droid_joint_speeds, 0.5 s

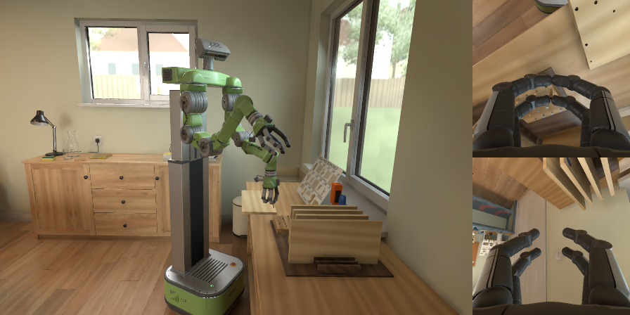R joints 18 -6 70 76 39 -108 -59, 628 -355 1185, 75 -16 -64, 21 98 1, 36, tips 18 -26 147, 18 26 147, -18 26 147, -18 -26 146. L joints -34 -2 65 25 31 -102 -23, 476 -62 833, 4 0 -100, -1 100 0, 0, tips 18 7 130, 18 -6 129, -18 -8 131, -18 8 131. Torso joints 765. Base. Camera 992 -1337 1362, -49 85 -20, 87 50 1

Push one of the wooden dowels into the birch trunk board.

[0.00, 0.02, -0.02, 0.01, 0.00, 0.00, 0.00, 0.72, 0.000, 0.000, 0.000, 0.000, 0.000, 0.000, 0.000, 0.000, 0.000, 0.000, 0.000, 0.000, -0.06, -1.17, 0.58, 0.68, 0.07, -0.13, 0.11, 1.00, 0.000, 0.000, 0.000, 0.000, 0.000, 0.000, 0.000, 0.000, 0.000, 0.000, 0.000, 0.000, 0.000, 0.000, 0.000, 0.000]
